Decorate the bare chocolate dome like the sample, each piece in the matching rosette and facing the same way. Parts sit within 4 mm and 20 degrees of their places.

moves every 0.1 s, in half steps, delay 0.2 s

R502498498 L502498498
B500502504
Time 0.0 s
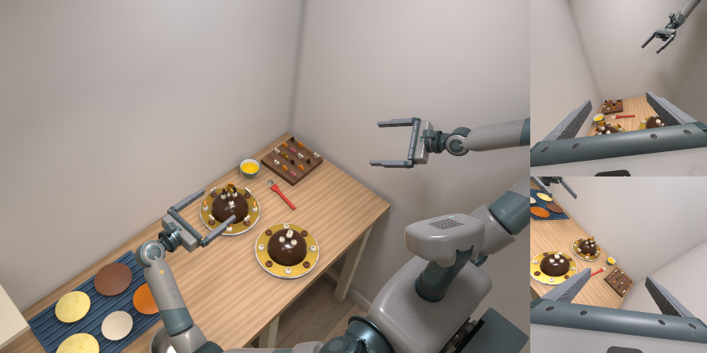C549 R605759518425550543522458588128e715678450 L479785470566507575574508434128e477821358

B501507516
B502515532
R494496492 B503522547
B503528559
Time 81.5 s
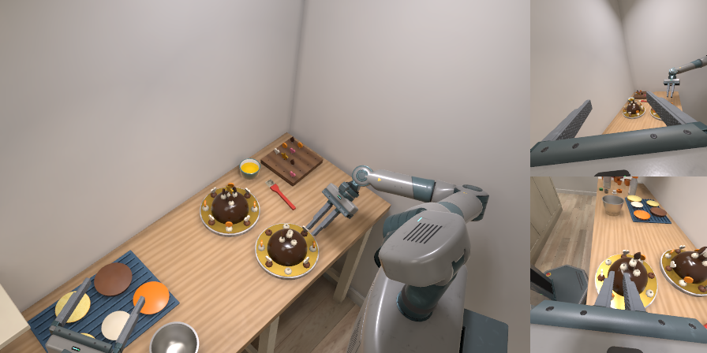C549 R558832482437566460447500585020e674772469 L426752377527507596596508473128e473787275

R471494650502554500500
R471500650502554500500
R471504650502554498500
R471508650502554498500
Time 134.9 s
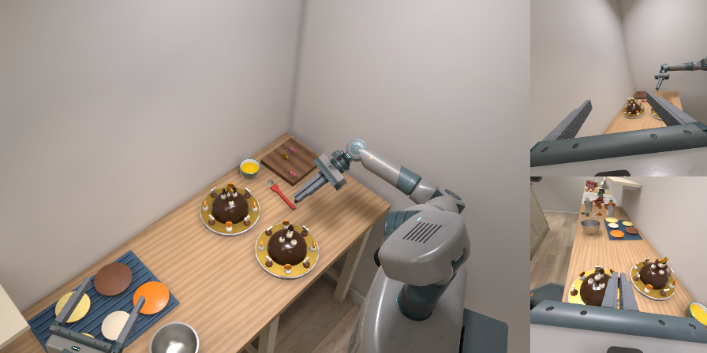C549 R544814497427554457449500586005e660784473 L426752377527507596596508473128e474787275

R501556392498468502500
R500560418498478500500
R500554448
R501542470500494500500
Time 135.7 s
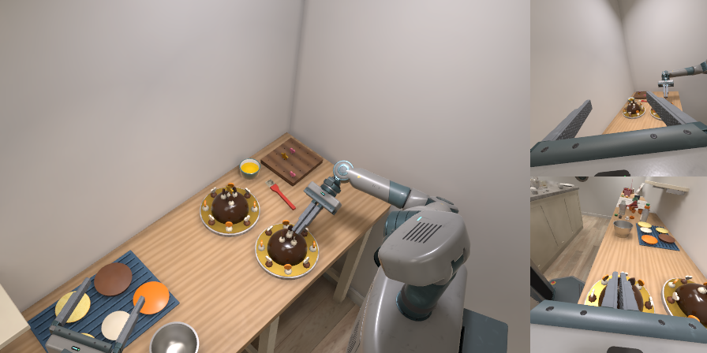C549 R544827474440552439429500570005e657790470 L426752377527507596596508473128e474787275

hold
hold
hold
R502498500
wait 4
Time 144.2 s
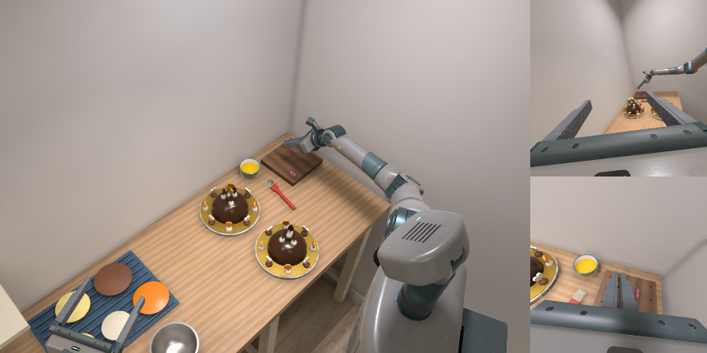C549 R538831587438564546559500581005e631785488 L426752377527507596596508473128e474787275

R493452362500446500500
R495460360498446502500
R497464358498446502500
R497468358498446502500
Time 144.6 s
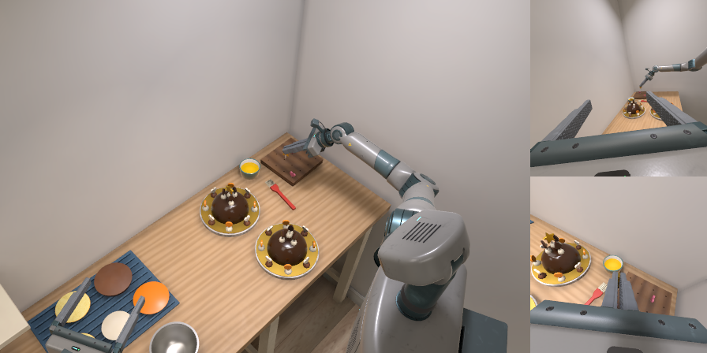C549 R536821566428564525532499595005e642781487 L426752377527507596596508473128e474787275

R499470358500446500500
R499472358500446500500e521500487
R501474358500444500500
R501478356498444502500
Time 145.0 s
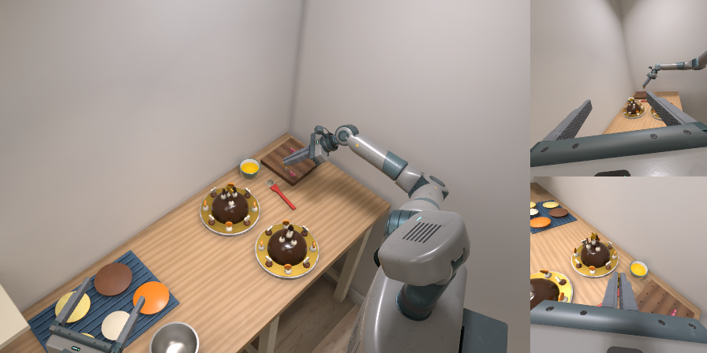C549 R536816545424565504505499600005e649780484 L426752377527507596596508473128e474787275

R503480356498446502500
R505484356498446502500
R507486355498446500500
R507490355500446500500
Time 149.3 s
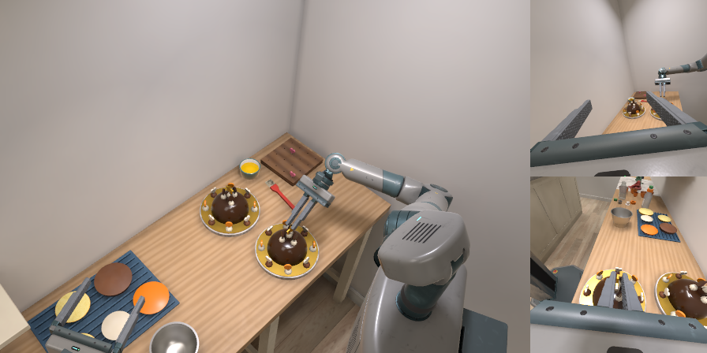C549 R539825478446564445428500570014e653783479 L426752377527507596596508473128e474787275

R606454459500500500515e577496436
R600476457
R578490466
R555496477
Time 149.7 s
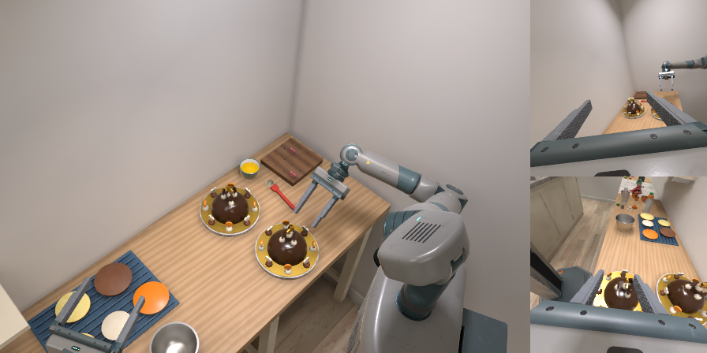C549 R550812477446564446429500570070e663780473 L426752377527507596596508473128e474787275

R531498486
hold
hold
hold
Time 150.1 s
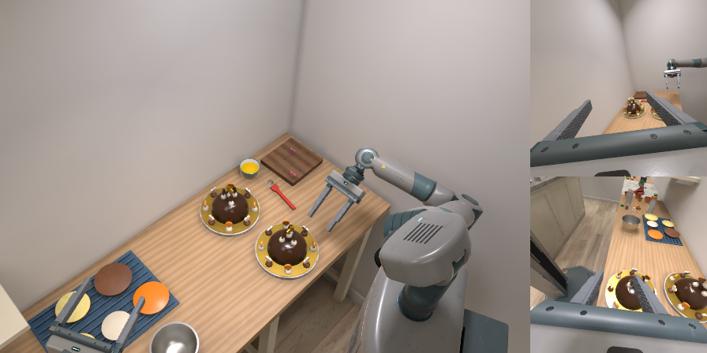C549 R562810472446564446429499570070e671780466 L426752377527507596596508473128e473787275

hold
hold
hold
hold
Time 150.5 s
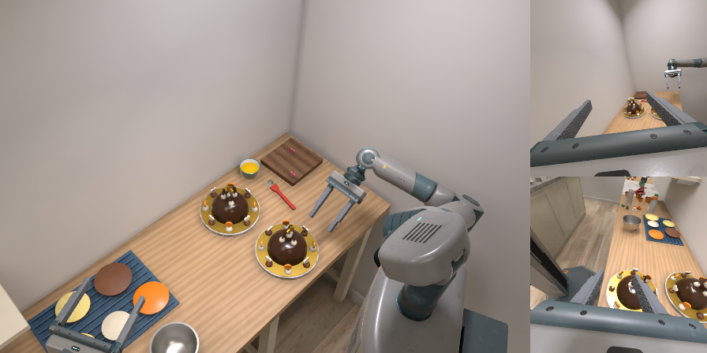C549 R563810472446564445429500570070e671780465 L426752377527507596596508473128e473787275

hold
hold
hold
hold
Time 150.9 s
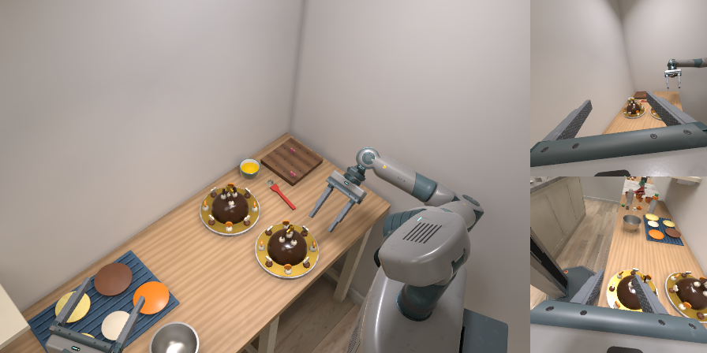C549 R563811472446564445429500570070e671780465 L426752377527507596596508473128e473787275

done
